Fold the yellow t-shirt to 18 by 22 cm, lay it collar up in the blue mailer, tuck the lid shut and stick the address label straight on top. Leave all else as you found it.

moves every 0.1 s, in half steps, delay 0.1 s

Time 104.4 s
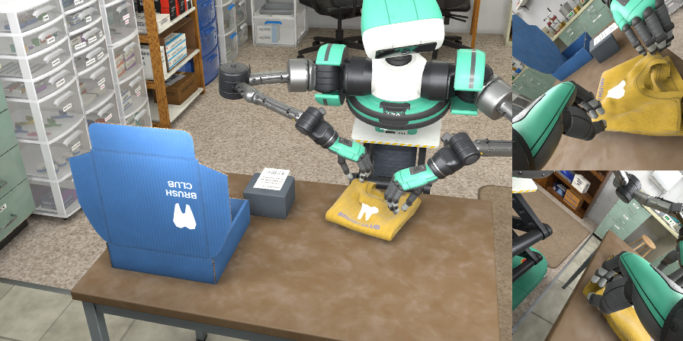C529 R560714627515599502597486480019t515530625i521564626m504564625r488564622l472566609e473661690 L581708577482598502598518489008t515465624i521442625m504442625r487441622l472439609e684684609

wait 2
Rt498489500i500508500m500511500r500491500l500491500
Rt498487500i500509500r500485494l502486497
Ri500509500m500511500r501485494l504487496
Ri500511499m500508500r502486492l505488495
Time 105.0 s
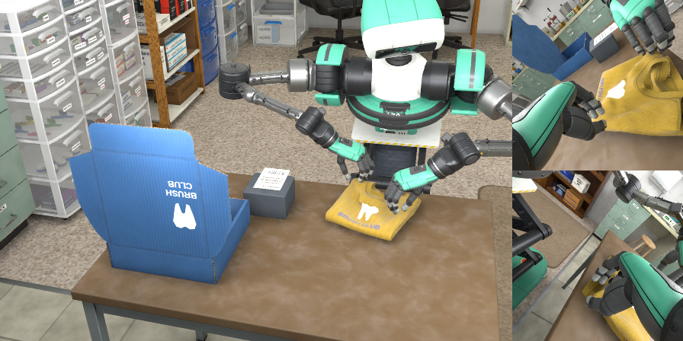C529 R560714627515599502597486480035t514521625i521570626m504573625r488557621l472559609e473661690 L581708577482598502598518490008t515465624i521442625m504442625r487441622l472439609e684684609

Rr502487491l505489494
Rr502487491l505489493
Ri500502500r501488490l504489493
Rr502489489l504490492
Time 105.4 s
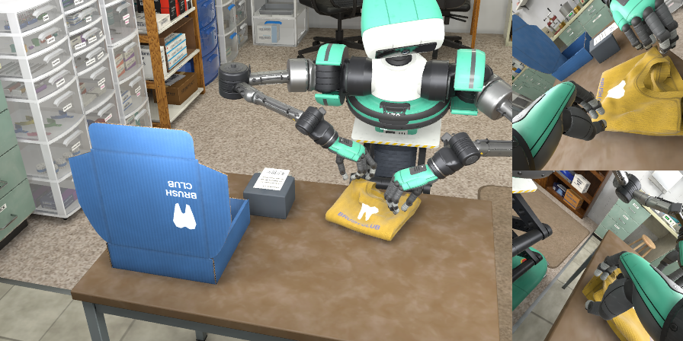C529 R560714627515599502597486480049t513516625i521580625m504580625r490539609l479544601e473661690 L581708577482598502598518490008t515465624i521442625m504442625r487441622l472439609e684684609

Rr501493491l503492493
Rr501496493l503496494
Rr500498494l503498495
Rr500499495l503499496
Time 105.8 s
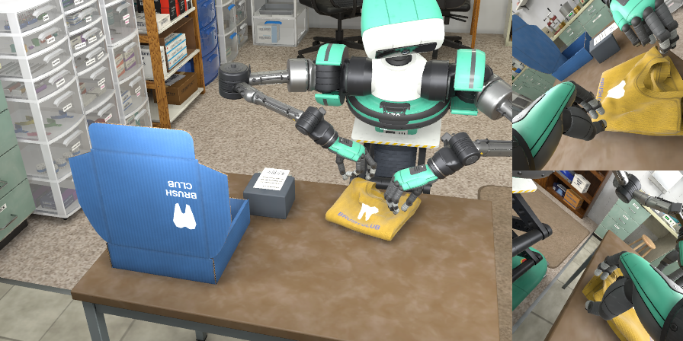C529 R560714627515599502597486480049t513516625i521581625m504581625r492528598l481533592e473661690 L581708577482598502598518490008t515465624i521442625m504442625r487441622l472439609e684684609

R500498500t502506500i500497500m500497500r498513511l497513510 L501498502t500503500i500497500m500497500r500497500l500497500
R498488501497504503500t502505500i500495500m500495500r496545527l491543520 L504494510499504498500t500508500i500492500m500491500r500492500l500492500
R497476500495506504500t502505500 L510490521499510496500t500513500i500487500m500487500r501491500l499487500
R496470498494508505500i500495500m500495500l496528507 L514486528499512496500r500490500l500490500
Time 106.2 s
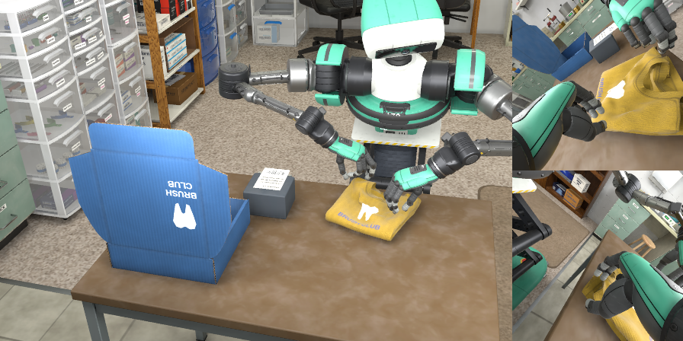C529 R560713627514599502597486479043t514520625i521578625m504578625r490542609l476547602e473661690 L581708577483598502598517489014t515468624i521439625m504439625r487438622l472436609e684684609

R496470495494508505500t500501500i500496500m500496500 L515486532500514494500
R495476491497510505500t500502499i500499500m500499500 L514488535500516494500
R495484488498512504500t500500499i500498500m500498500 L516488537498516494500
R495492488500514503500t500499500 L518492540498518494500
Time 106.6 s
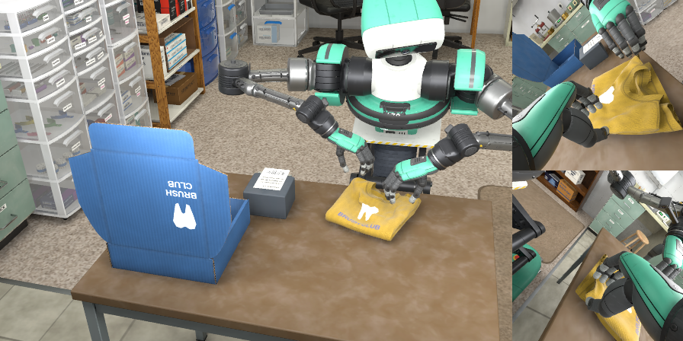C529 R558707626511599497596489473036t515522624i521573625m504573625r488572621l472574610e473659692 L584705584487599503597514479034t515478624i521428625m504429625r487428622l472426609e685683609

R497494487500514503500 L518494542499518496500
R497494484503514503500 L517498544500518494500
R497496481501514502500 L515500542500518494500
R497498481500514503500 L516502539500516497500
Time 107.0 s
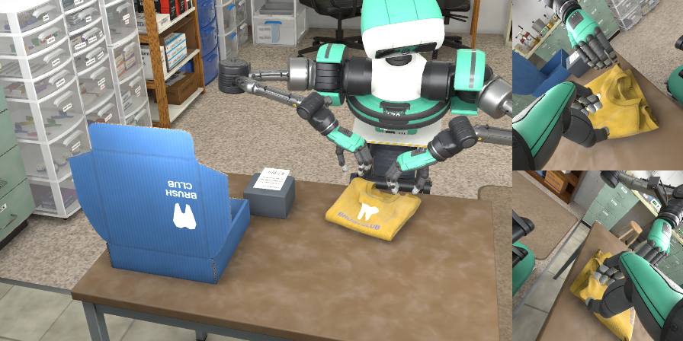C529 R558706623508600497593491464036t515521624i521572625m504572625r488572621l472574610e473658692 L588704592491600503594510466035t515478624i521428625m504428625r487428622l472426609e687683610

R498498483500512503500 L513504539500516497500
R500498484501512502500 L510504536499514498500e508494503
R500498484500510500500 L508506530499512498500
R499500490500506500500 L506502519
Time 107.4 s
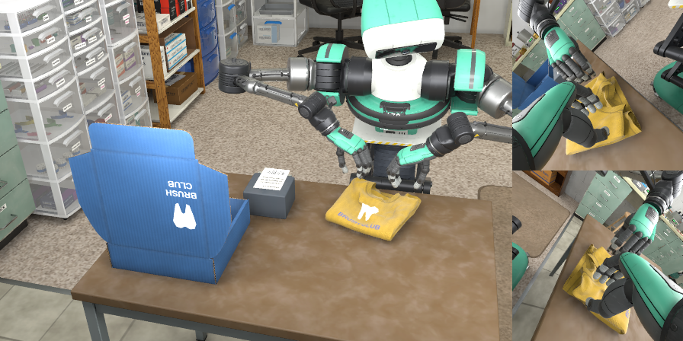C529 R557705619507600497589493455036t515521624i521572625m504572625r488572621l472574610e473657690 L591705601493600503589508456035t515478624i521428625m504428625r487428622l472426609e689682611

hold
hold
hold
R506506500500502503500t500498500i500502500m500503500r500503500l500502500 L493506498500504497500t500502500i500497500m500497500r500497500l500497500
